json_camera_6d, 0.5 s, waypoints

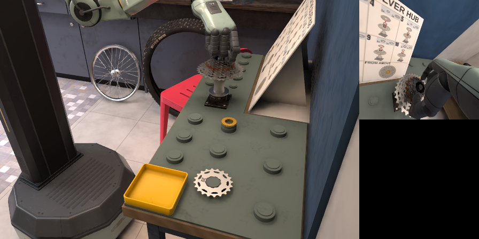R 114 -172 924, 3 83 55, 44 48 -76, 31, tips 22 23 129, 21 93 131, 8 52 90, -14 48 80. Camera 530, -3 -82 -57
{"arm": {"position": [0.114, -0.172, 0.924], "rotation": [0.899, -0.267, 0.346, 0.436, 0.485, -0.758], "gripper": 0.031, "thumb": [0.022, 0.023, 0.129], "index": [0.021, 0.093, 0.131], "middle": [0.008, 0.052, 0.090], "ring": [-0.014, 0.048, 0.080]}}

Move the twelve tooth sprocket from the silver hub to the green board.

{"arm": {"position": [0.114, -0.181, 0.917], "rotation": [0.899, -0.267, 0.346, 0.436, 0.485, -0.758], "gripper": 0.030, "thumb": [0.022, 0.022, 0.129], "index": [0.021, 0.090, 0.132], "middle": [0.008, 0.052, 0.089], "ring": [-0.014, 0.049, 0.080]}}
